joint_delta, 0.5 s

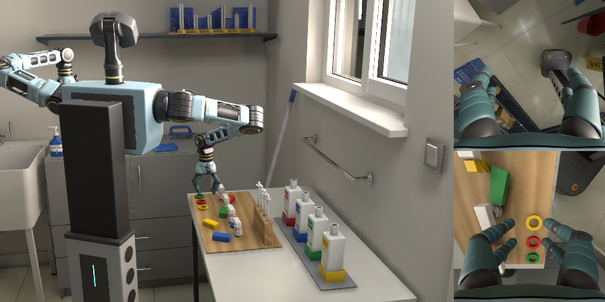R joints 71 52 -105 109 -112 67 125, 391 -202 97, -1 0 -100, -48 88 0, 43, tips 19 -30 131, 19 30 131, -19 30 131, -19 -30 131. L joints 28 112 -14 118 115 -95 111, 342 411 435, 0 0 -100, 0 -100 0, 112, tips 19 66 131, 19 -66 131, -19 -66 131, -19 66 131. Torso joints 832. Base. Camera -1424 -888 840, 91 30 -28, 31 -95 0

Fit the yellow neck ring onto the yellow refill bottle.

R475444494445481475515499t500500500i500500500m500500500r500500500 L499500502498501498499500
